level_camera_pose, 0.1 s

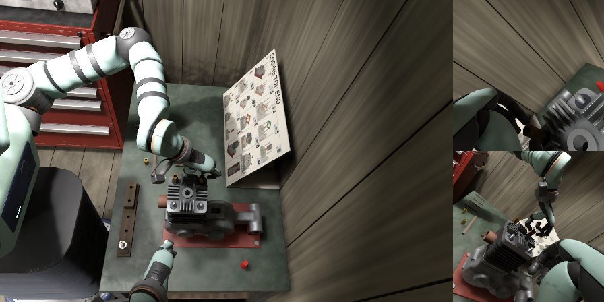R -40 716 144, 7 98 20, 34 -21 91, 14, tips 14 20 91, 14 58 92, 6 36 62. L 35 749 369, 6 100 0, -100 6 -4, 11, tips 15 -22 90, 14 -57 92, 6 -36 61. Base. Camera 1797, 11 85 52, 99 -13 0
R490679286507598520534479591014t500500500i500500500m500500500 L509687342506600500400506496011t500500500i500500500m500500500 B500500500

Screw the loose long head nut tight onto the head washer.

L509688342505600500400505495012i500500499m500499501
